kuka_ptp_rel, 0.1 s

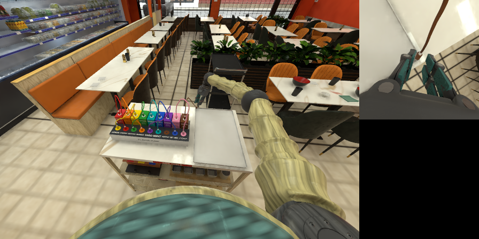R joints 82 31 80 40 115 78 -113, 980 -356 980, -7 31 -95, 90 44 8, 27. Torso joints 837. Base. Head -11 46. Camera 130 -16 1686, 68 -14 -72, -19 -98 0

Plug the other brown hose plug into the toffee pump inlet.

PTP_REL {A1 -1.10, A2 0.55, A3 1.27, A4 0.29, A5 2.02, A6 -0.84, A7 1.80}
